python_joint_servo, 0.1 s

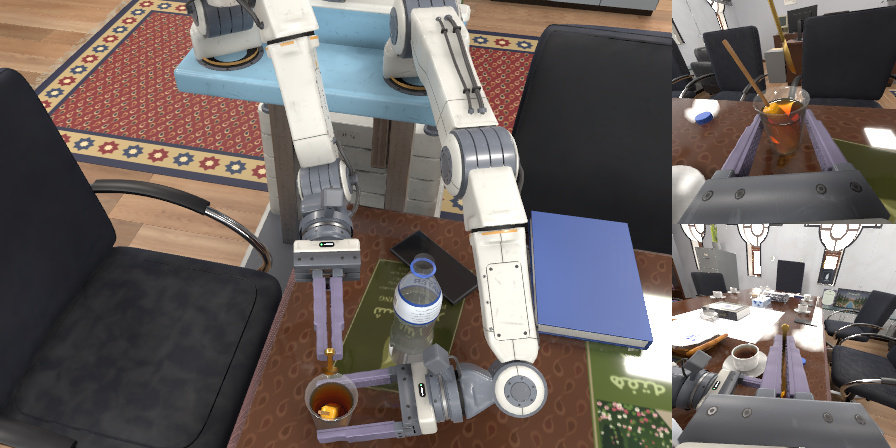R joints -38 53 96 -153 56 -14, 881 162 951, 96 26 -11, 26 -97 0, 5. L joints 20 90 39 77 86 51, 885 157 801, 25 -94 -21, -97 -26 0, 57. Torso joints 641. Camera 1204 247 1501, -67 -16 -72, -23 97 0
right.servo_j([-0.657, 0.930, 1.673, -2.663, 0.974, -0.241])
right.gripper.move(0.005)
left.servo_j([0.355, 1.568, 0.676, 1.348, 1.509, 0.895])
left.gripper.move(0.057)
torso.move(0.641)

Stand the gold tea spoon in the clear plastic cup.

right.servo_j([-0.657, 0.944, 1.668, -2.665, 0.982, -0.237])
right.gripper.move(0.000)
left.servo_j([0.354, 1.569, 0.675, 1.348, 1.509, 0.895])
left.gripper.move(0.056)
